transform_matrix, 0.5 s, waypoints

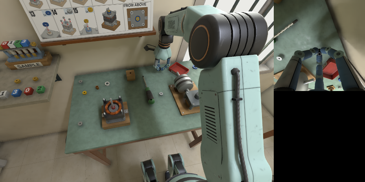R 569 -46 44, -1 0 -100, 50 -87 -1, 9, tips 0 -11 147, 10 6 147, -12 7 147. Base. Camera 54 196 571, 57 -12 -81, -20 -98 0
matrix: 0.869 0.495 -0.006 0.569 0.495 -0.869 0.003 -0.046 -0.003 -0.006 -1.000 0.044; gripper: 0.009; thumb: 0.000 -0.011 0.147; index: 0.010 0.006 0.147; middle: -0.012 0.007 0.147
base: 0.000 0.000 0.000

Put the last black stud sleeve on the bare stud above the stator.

matrix: 0.921 0.390 0.012 0.432 0.389 -0.919 0.060 0.021 0.034 -0.051 -0.998 0.121; gripper: 0.000; thumb: 0.000 -0.009 0.146; index: 0.007 0.004 0.145; middle: -0.009 0.005 0.146
